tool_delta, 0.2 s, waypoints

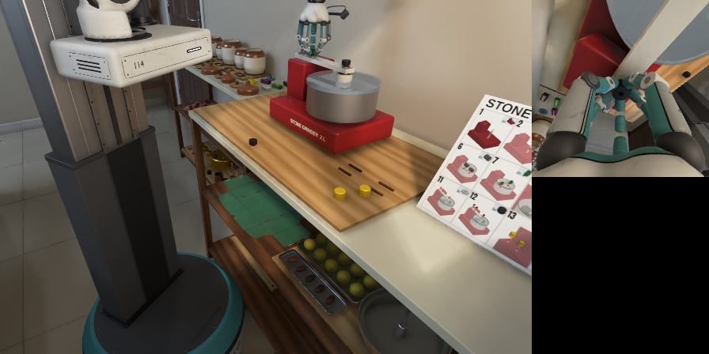R 164 239 1235, -1 100 0, -98 -1 -21, 22, tips 0 -18 146, 18 -5 146, 12 16 147, -11 15 146, -17 -6 146. Base. Camera 1347, 0 53 85, 100 0 0

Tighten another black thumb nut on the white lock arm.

R500500499501500553485t500516491i479506487m485481485r513483488l521507487 B500500500
